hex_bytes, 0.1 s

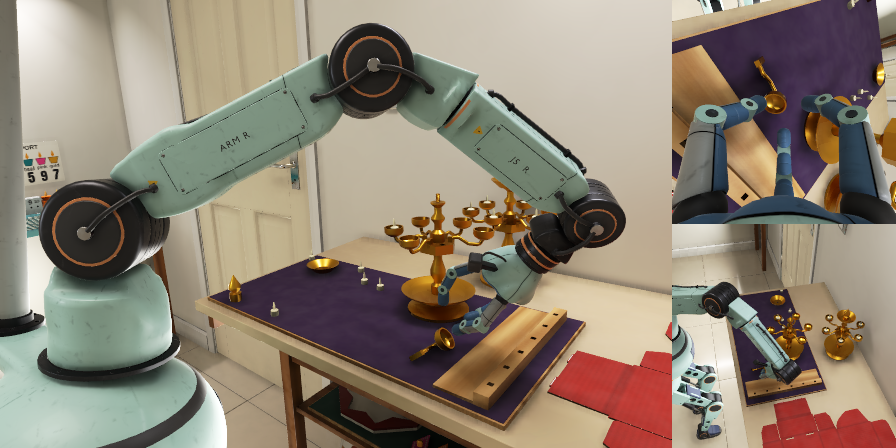R 183 341 684, -59 73 35, 20 -28 94, 46, tips 0 -31 146, 26 16 147, -27 15 147. Base. Camera 418, -1 25 97, 100 6 0

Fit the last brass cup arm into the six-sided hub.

7DF7F3831800800800AD6800800800800800800800800800800800800
